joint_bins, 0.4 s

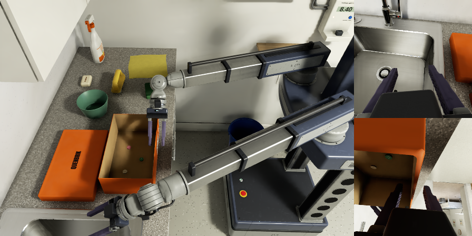R joints -17 133 160 47 -77 102, 713 217 93, 1 75 -66, -100 1 0, 40. L joints 29 173 166 25 -41 -26, 889 554 109, 80 12 -59, 21 -97 8, 60. Torso joints 672. Camera 620 862 945, 1 -68 -74, -100 -2 1

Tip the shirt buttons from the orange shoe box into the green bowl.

128 128 128 130 128 127 0 128 128 128 129 129 127 192 127
